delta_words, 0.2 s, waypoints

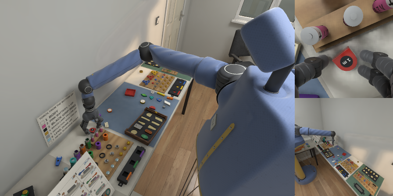R -305 1052 912, 0 100 0, -79 0 -61, 53, tips 0 -38 177, 15 37 178, -15 37 178. Base. Camera 1901, 5 63 77, 100 -7 0

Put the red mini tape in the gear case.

R down 5 close 9t500505500i500496500m500497500 B500500500
